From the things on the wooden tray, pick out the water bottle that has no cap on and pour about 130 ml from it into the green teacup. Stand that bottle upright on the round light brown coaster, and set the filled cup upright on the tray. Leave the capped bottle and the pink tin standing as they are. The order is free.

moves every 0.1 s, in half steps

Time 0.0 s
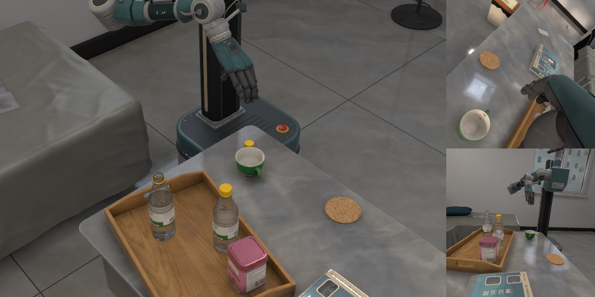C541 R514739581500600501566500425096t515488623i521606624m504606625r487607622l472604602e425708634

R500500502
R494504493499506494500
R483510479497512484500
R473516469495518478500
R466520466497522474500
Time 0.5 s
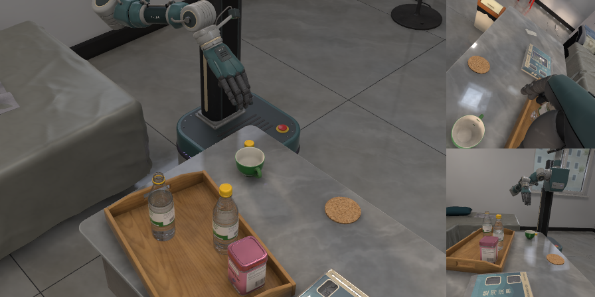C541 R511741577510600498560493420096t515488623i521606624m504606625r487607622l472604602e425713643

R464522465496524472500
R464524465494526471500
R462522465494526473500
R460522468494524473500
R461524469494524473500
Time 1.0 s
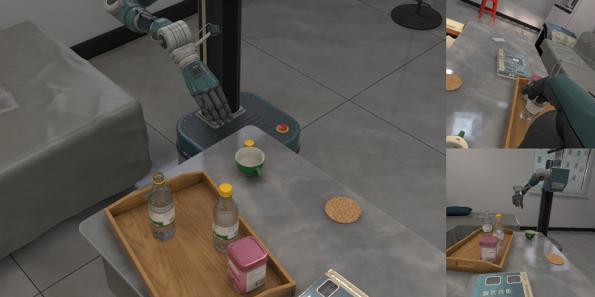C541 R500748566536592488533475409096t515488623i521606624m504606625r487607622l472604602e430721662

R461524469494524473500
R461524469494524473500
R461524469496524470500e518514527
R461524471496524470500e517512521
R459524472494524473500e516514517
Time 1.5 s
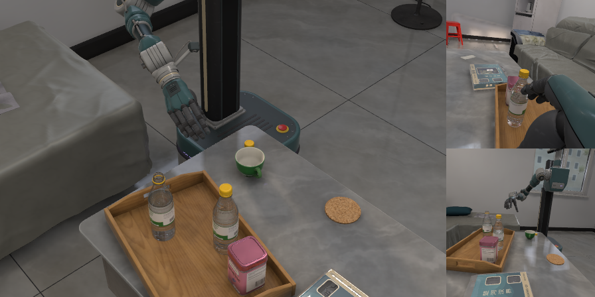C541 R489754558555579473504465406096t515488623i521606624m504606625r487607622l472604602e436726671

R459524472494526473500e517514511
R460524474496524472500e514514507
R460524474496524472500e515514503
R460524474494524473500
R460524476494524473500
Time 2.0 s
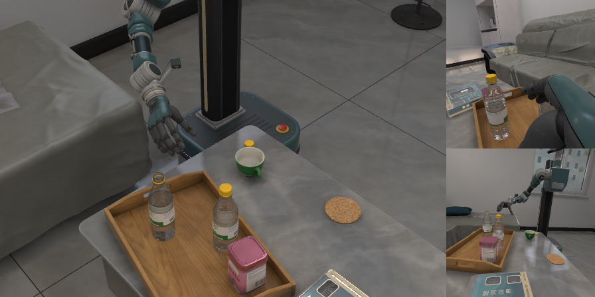C541 R478760550566561455473464411096t515488623i521606624m504606625r487607622l472604602e441730673

R458524476494524473500
R459524478494524473500
R459526478496524472500
R459526478496524472500
R459526478494526473500
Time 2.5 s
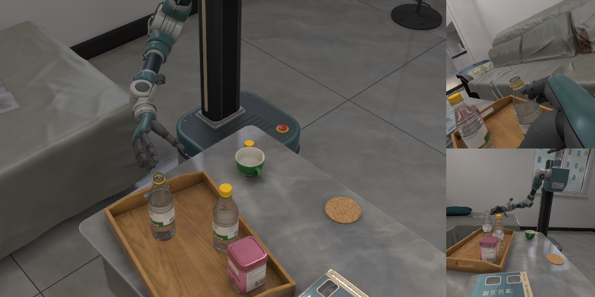C541 R466766543567540438445471422096t515488623i521606624m504606625r487607622l472604602e460744672

R461526478494526473500
R461526478496524472500
R461526478496524472500
R461526478496524472500
R462526477494524473500
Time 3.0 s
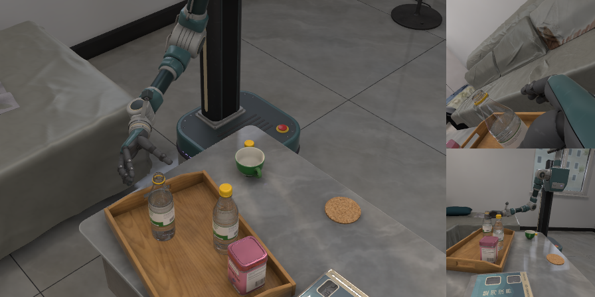C541 R455773536559520422423486438096t515488623i521606624m504606625r487607622l472604602e476751663

R464526475494524473500
R474524473497522474500
R486520472497520478500
R495514478497514484500
hold
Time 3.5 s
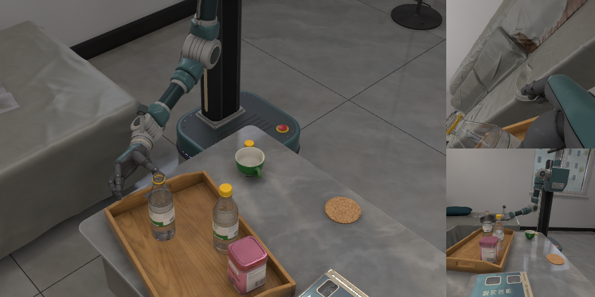C541 R450778529548506412412500452096t515488623i521606624m504606625r487607622l472604602e487753650

R500498500500502500500
R500496502
hold
R511504496
R524510489
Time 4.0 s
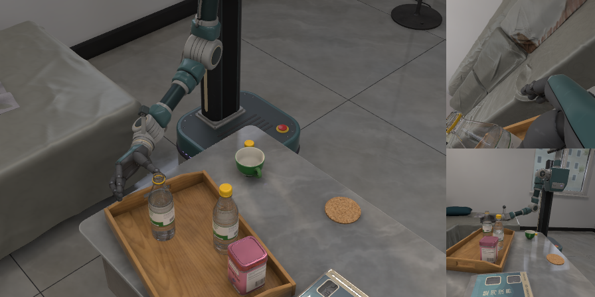C541 R451779528547507412412500452096t515488623i521606624m504606625r487607622l472604602e489753649

R539516480
R547518472
R547516463
R540512457e521494457
R532506456e513492456
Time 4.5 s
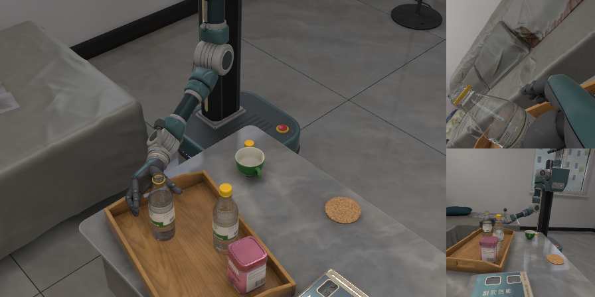C541 R463783518548507412412499452096t515488623i521606624m504606625r487607622l472604602e497753640

R526504460e511490457
R521500463
R518500468
R515500474
R512500481
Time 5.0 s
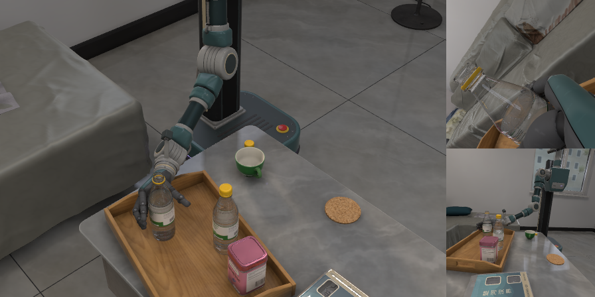C541 R467784509548507412412499452096t515488623i521606624m504606625r487607622l472604602e500750630

R508500488
hold
hold
R500496502
hold
R500498502t500503501i500497501m500497500r500497500l500498501
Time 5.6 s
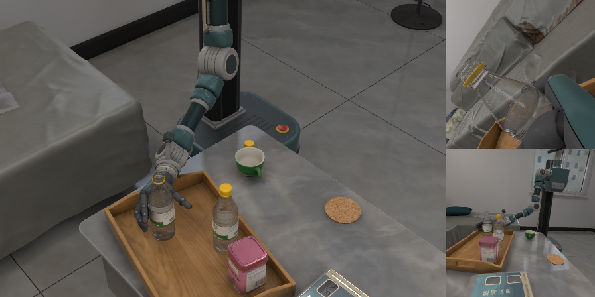C541 R468784507548507412412499452096t515488623i521606624m504606625r487607622l472604602e500750628

Rt500508501i500492501m500491500r500491500l500494503
Rt500512501i500489501m500488500r500488500l500492504
Rt500512500i500488500m500488500r500488500
Rt500511500i500489500m500488500r500488500l501495502
Rt500512500i500489500m500488500r500488500l501493503
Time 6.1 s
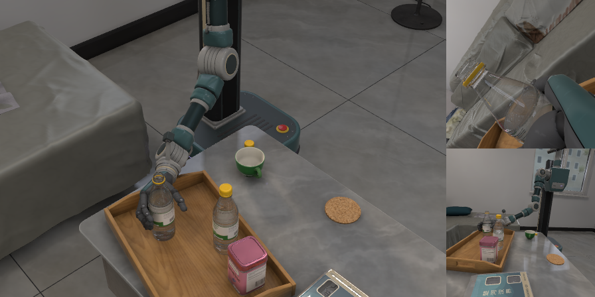C541 R468784508548507412412499452071t515503624i521589626m504590625r488590622l472595607e500750628

Rt500513500i500489500m500488500r500488500l500488503
Rt500512500i500489500m500488500r500488500l500489502
Rt500505500i500488500m500488500r500488500l500499500
Rt500495500i500488500m500488500r500488500l500505500
Ri500494500m500488500r500488500
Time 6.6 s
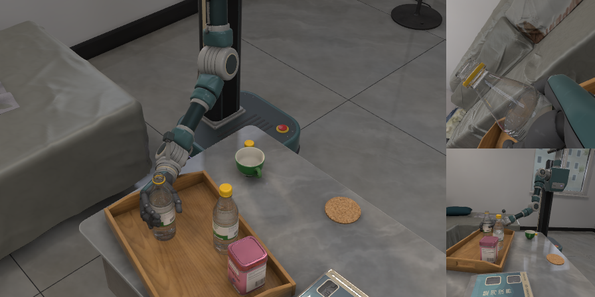C541 R468784508548507412412499452042t515514625i521571626m504570625r488570622l472588609e500750628

Rt500505500i500499500m500501500r500496500l500499500
Rt501517498i500499499m500502499l500499500
Rt501524496i500494498m500501498l500499500
Ri500491498l500499500
Rt500515497i499488497m500495499r500498500l500497501
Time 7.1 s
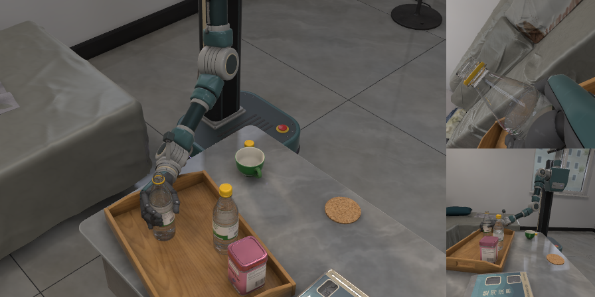C541 R469784508548507412412499452029t516524623i521569625m504567624r488567622l472588609e500750628

Rr500497500l500497501
Rl500497501
Ri500492499r500496499l501498500
hold
hold
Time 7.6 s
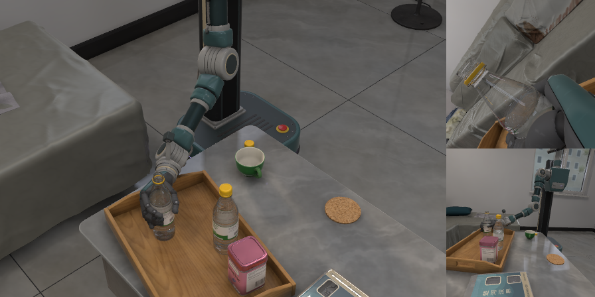C541 R468784507548507412412499452025t516525622i521566624m504563623r487564622l473584610e500750628

R499498504
hold
Rl500501500
hold
hold
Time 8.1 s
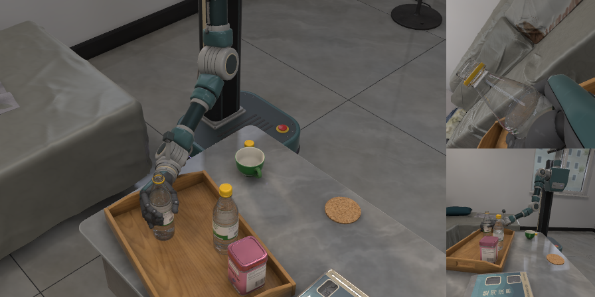C541 R468784508548507412412499452025t516525622i521566624m504563623r487564622l473585610e500750628

R498480502
R499462504502500500500
R503442516506496509500
R509436531510492520500
R512440548511490524500
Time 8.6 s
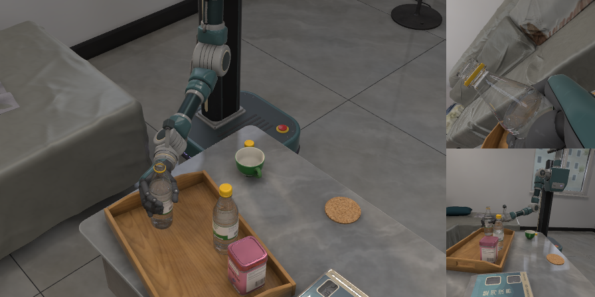C541 R469775511549514414413496450024t515525622i521566624m504563623r487564622l473585610e492753640

R519452561512488526500e326476594
R526466572514486528500e314448578
R530478582516486529500e339430559
R533492587519486531500e373428547
R530498586519484531500e402430537
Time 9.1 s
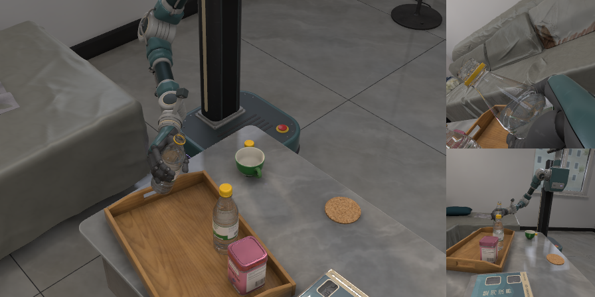C541 R475768532551539423422482440024t515525622i521566624m504563623r487564622l473585610e450740662

R528506584519484533500e423436531
R528512582517486533500e438442523
R527520580517486533500
R529524578517486533500t501511499r501496499l500501500
R528532574517486533500
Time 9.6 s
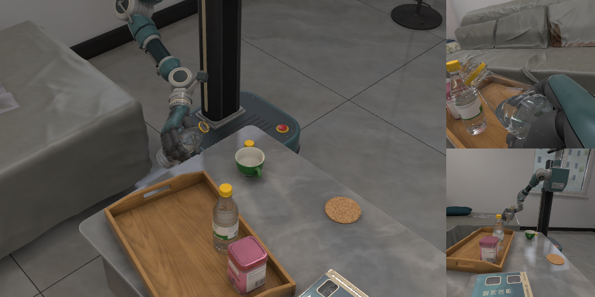C541 R483774555544565439438473427025t515525623i521566624m504563623r487564622l473586610e435725669

R529538571517486533500
R529540568517486531500e486482501
R527542562516486529500
R528542553514488528500
R526542544514490526500
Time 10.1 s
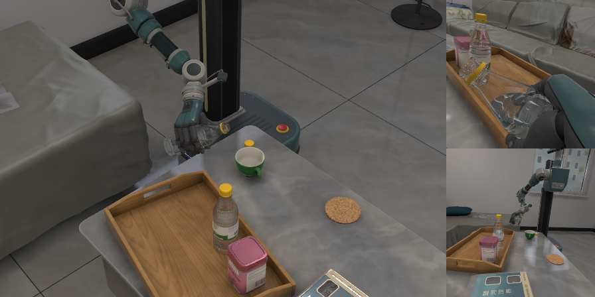C541 R490786573530584454455470416026t515524623i521566624m504563623r488563622l473587610e432721669

R524538536513492522500
R522534526510492518500
R520528518507494515500
R519522510506496511500
R513512503506496507500
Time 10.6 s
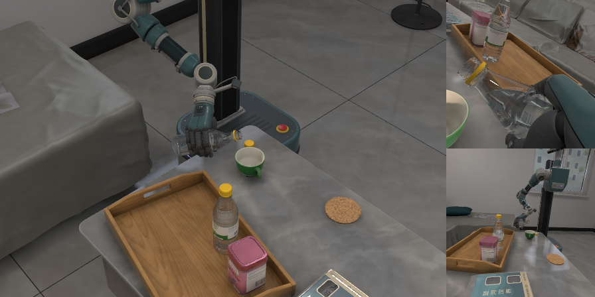C541 R494795580520590462465471411026t515524623i521566624m504563623r488563622l473587610e434725666

hold
hold
R500498502500500502500t501516496i500490498m500498500r500497499
hold
hold
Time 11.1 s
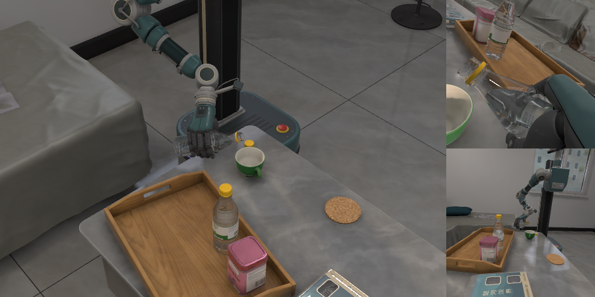C541 R495796580519591464467472410023t516525623i521565624m504562623r488564622l473587610e434725665

hold
hold
R501500506502500512500
R500506510506500519500
R500514508507500523500
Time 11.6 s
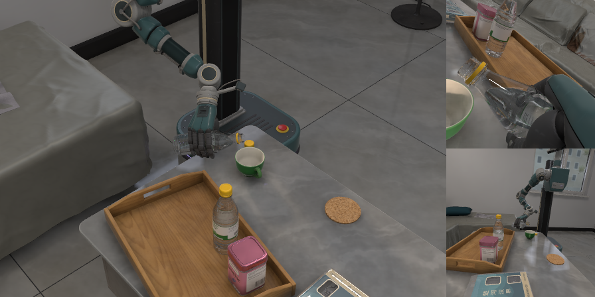C541 R495797581513593466468471410022t516526622i521565624m504561623r488564622l473587610e435726664

R497520503507500525500
R498516500507500523500
R498508500504500518500e513514495
R500502502502500510500
R500500502501500506500
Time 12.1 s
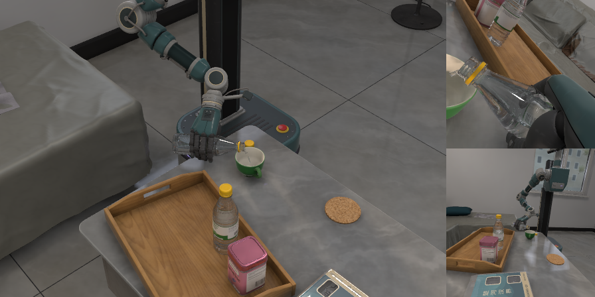C541 R494801582497595470473470408023t516526622i521565624m504561623r488564622l473587610e438730662

hold
hold
R500496500500500502500
hold
R500496502500500502500
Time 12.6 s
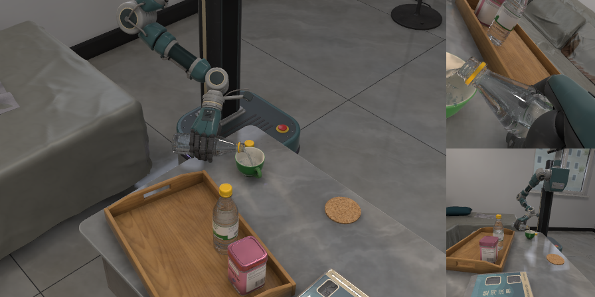C541 R494801582496595470474470408023t516526622i521565624m504561623r488564622l473587610e438730662

hold
hold
R502498500500500502500
hold
hold
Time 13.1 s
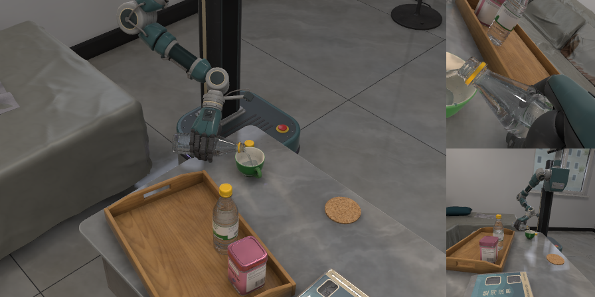C541 R494801582495595470474470408023t516526622i521565624m504561623r488564622l473587610e439730661

R500496502
hold
hold
hold
hold
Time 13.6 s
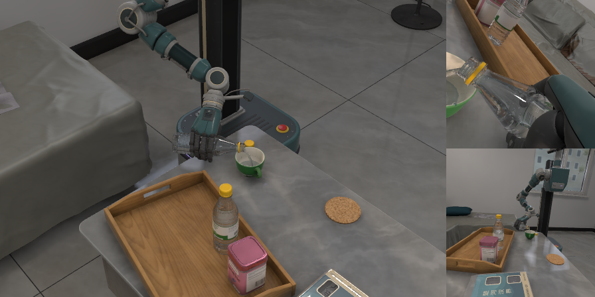C541 R494801582495595470474470408022t516526622i521565624m504561623r488564622l473587610e438730661

R500496502503500503500
R500494502503500505500
R502494500501500506500
hold
hold
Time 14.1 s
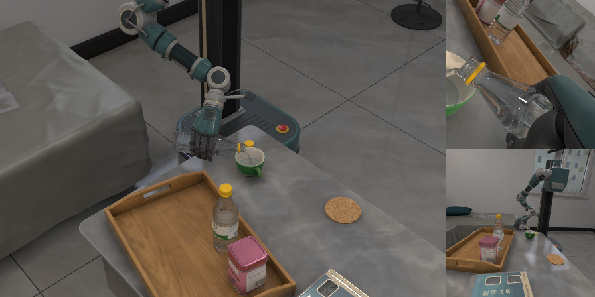C541 R494800582492596472475470408022t516526622i521565624m504561623r488564622l473587610e439730661

R500498502
R500496502500500502500
hold
hold
R500498502500500502500
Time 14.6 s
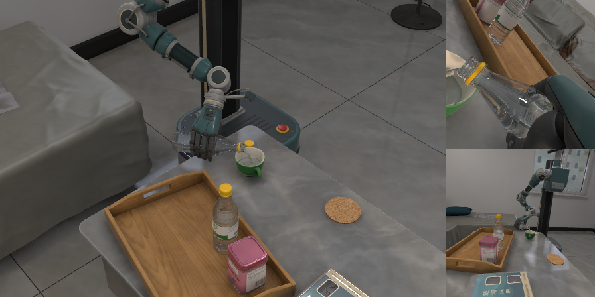C541 R493800582491596472475470408022t516526622i521565624m504561623r488564622l473587610e439730661

hold
R500496500
R502496500500500502500
hold
R500496502500500502500
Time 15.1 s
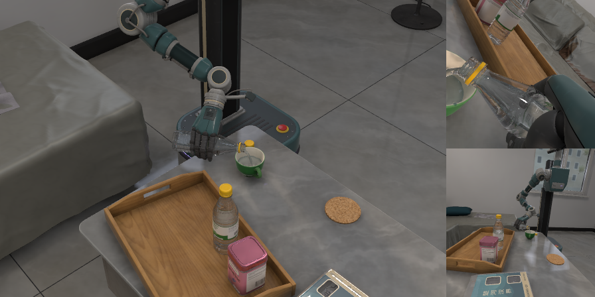C541 R493800582490595472475470408022t516526622i521565624m504561623r488564622l473587610e439731660

R500496502
R500496502500500502500
hold
R502498500500500502500
hold
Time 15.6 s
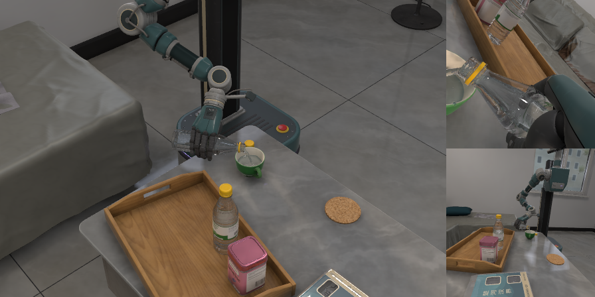C541 R493799582489595472476470408022t516526622i521565624m504561623r488564622l473587610e439731660

hold
hold
hold
hold
R502498502
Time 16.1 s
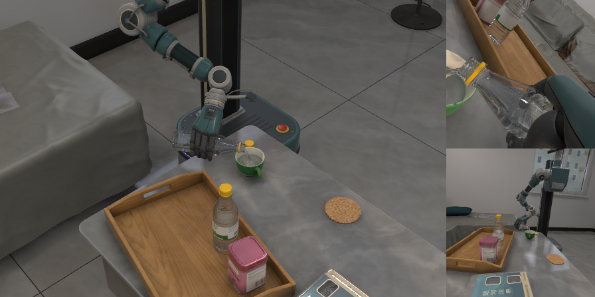C541 R493800582489595472476470408022t516526622i521565624m504561623r488564622l473587610e439731660

hold
R502498500
hold
hold
hold
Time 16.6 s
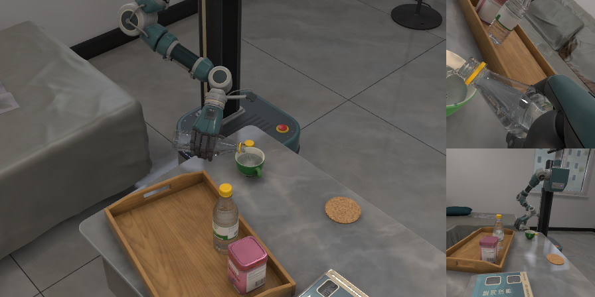C541 R494800582489595472476470408022t516526622i521565624m504561623r488564622l473587610e439731660

hold
R502504502498500490500
R504506501496500480500
R504494501495500475500
R504478499492500473500
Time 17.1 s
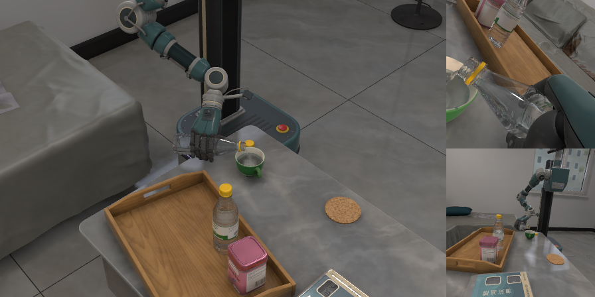C541 R495800582501595469472471408022t516526622i521565624m504561623r488564622l473587610e437729662

R504474499493500475500
R500480502493500479500
R500488502498500488500
hold
hold
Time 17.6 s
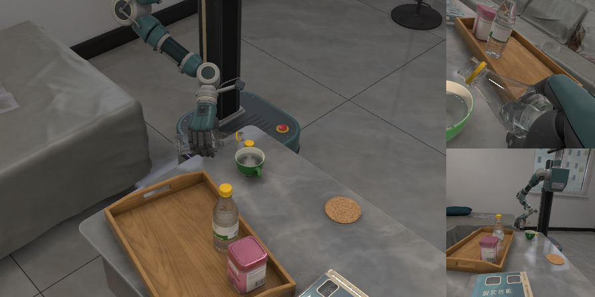C541 R495796581516592465467472410022t516526622i521565624m504561623r488564622l473587610e434725665

hold
hold
hold
hold
R506482499499500496500
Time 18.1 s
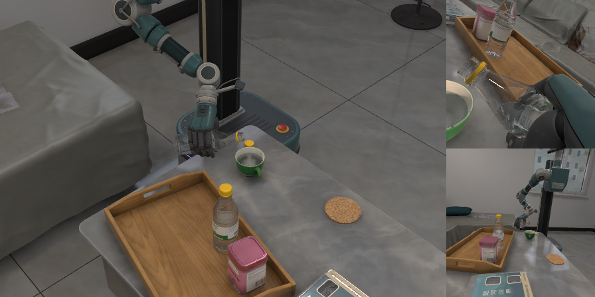C541 R495796581516592465467472410022t516526622i521565624m504561623r488564622l473587610e434725665

R511464496498498490500
R522450489497498484500
R535444482498496480500
R554442476497496476500
R567442467496496472500
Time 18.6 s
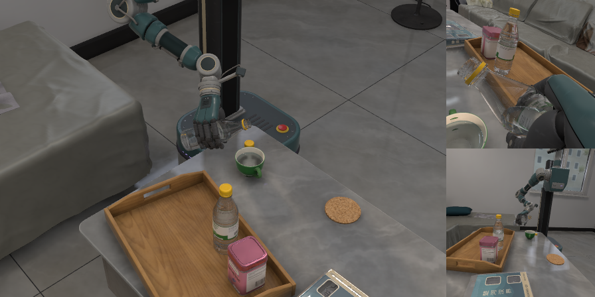C541 R504783577532587463465475410022t516526622i521565624m504561623r488564622l473587610e432723663

R576446463496494470500
R580454461496494470500
R583462460496496470500e538540469
R587468459495496468500
R587474459495496468500
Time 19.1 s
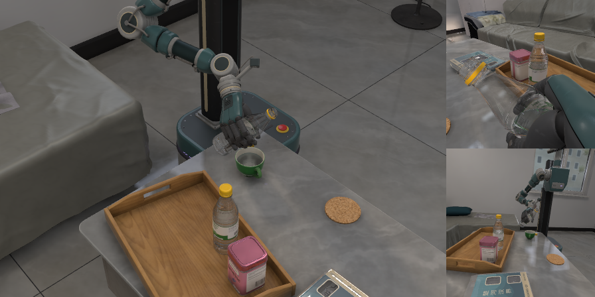C541 R527772566557572462462482409022t516526622i521565624m504561623r488564622l473587610e441733654

R587480457495496468500
R589486457496496470500
R589490457494494471500e577548479
R589496457493494469500e585546486
R589502457495496468500
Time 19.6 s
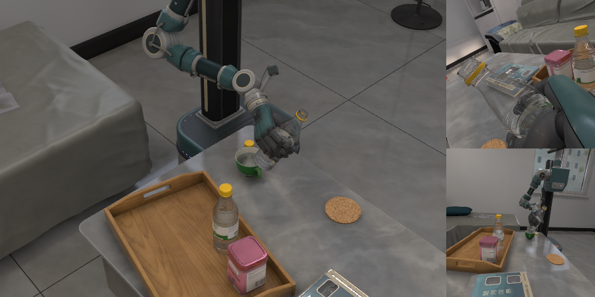C541 R552768553578550462462488408022t516526622i521565624m504561623r488564622l473587610e461745647

R589506457496496470500
R587510457494496471500
R581516458494496473500
R576520461497498474500
R569522467497498476500
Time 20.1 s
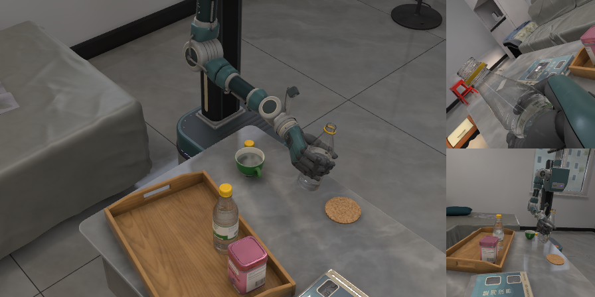C541 R574770542589527463464494407022t515526622i521565624m504561623r488564622l473587610e492753646

R562526473498496480500
R555528478498498482500e627482500
R547526482497498484500e598478481
R540524485498500490500e563480470
R532522485499500496500e538484467
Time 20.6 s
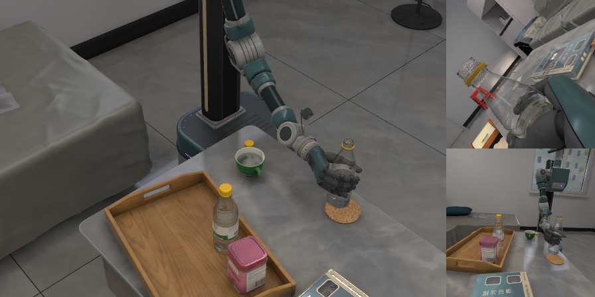C541 R591777534594508466466498406022t515526622i521565624m504561623r488564622l473587610e522750644

R522520489e525488472
R515516495e516492478
R506510499500502500500e508494488
hold
hold
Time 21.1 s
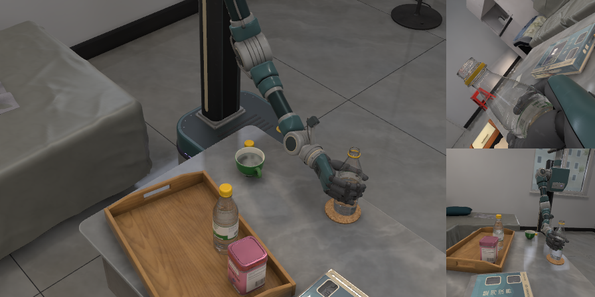C541 R595781532594507465466498406022t515526622i521565624m504561623r488564622l473587610e526747639

R500496502
Rt502514497m500499500
hold
R500496502
R499494504
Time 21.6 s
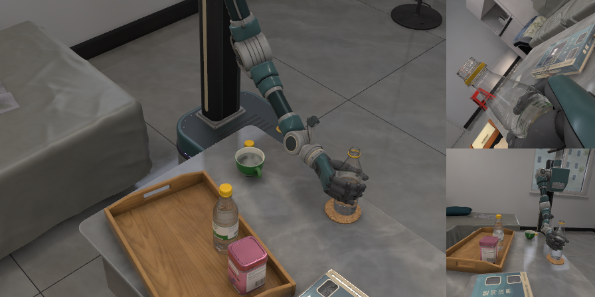C541 R595781532594507465465498406022t516526622i521565624m504561623r488564622l473587610e526747639

R499496504
hold
hold
hold
R500500502
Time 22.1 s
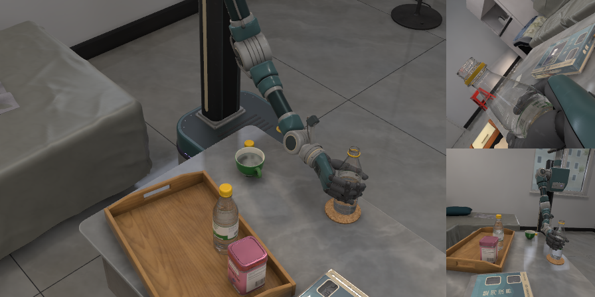C541 R595780533594507465465498406022t516526622i521565624m504561623r488564622l473587610e526748639

R500504502
R500506502
R501506504e496500491
R498506502e494500489
R498510502e496500489
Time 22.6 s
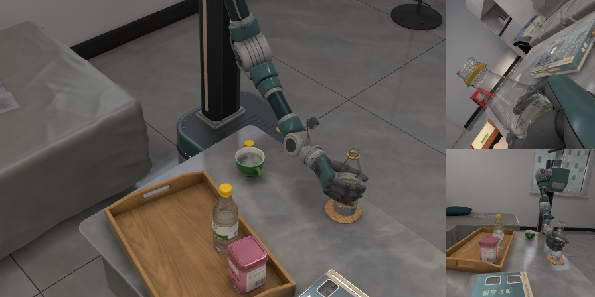C541 R595783533594507466466498406022t516526622i521565624m504561623r488564622l473587610e526747638

R500508500e498500488
R500506502e498500490
R500506502e498498490
R500508502e499498488
R500498502e502500498
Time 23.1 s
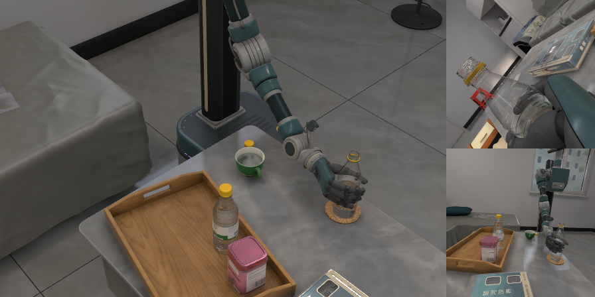C541 R595785533594507466466497406022t517526622i521566624m504560623r488563622l473587610e525747636

R499496504
hold
hold
hold
hold
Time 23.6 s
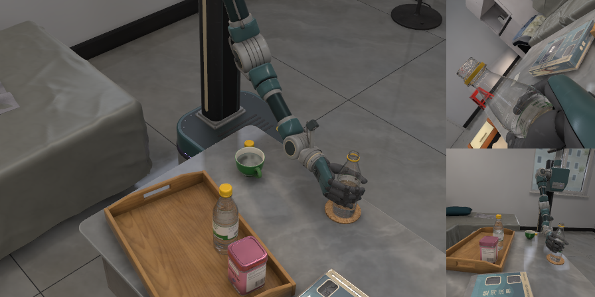C541 R595785533594507466466498406022t516526622i521566624m504560623r488563622l473587610e525747637

Ri499491498r500498499l499500500
Rt501509500i500498500m500503501
Rt500491504i500521501m500515502r500505501l499502499
Rt499462499i500542495m500543498r499526501l499510497
Rt503446487i501555484m500555490r498543494l496523489
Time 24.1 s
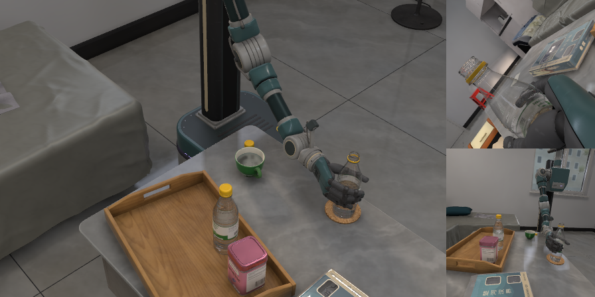C541 R595784533594507466466498406057t516512626i521588625m504580626r487573623l471591608e525747637

Rt500453482i500539485m500546486r500551486l498530480
Rt498474484r501540483l499526478
Rt498490491i500508494m500510494r501523488
Ri500504496m500507495
Rt500502502i500497503m500499502r500499501l502497503
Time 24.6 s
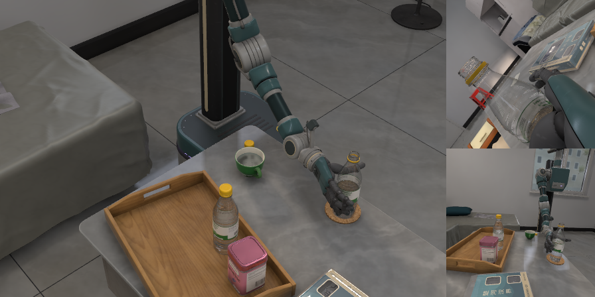C541 R595784533594507466466498406096t515464607i521629608m504628610r487630605l469625584e525747637

R491496504t500509507i500489508m500492507r500491507l503491510
R477492509t500512510i500487510m500488510r500488510l502489511e471512510
R464486514t500511508i500494504m500494504r500489508l501495505e459518521
R455484518i500496503m500495503r500495504l500497502
R455482518t500499500i500499500m500498500r500497502
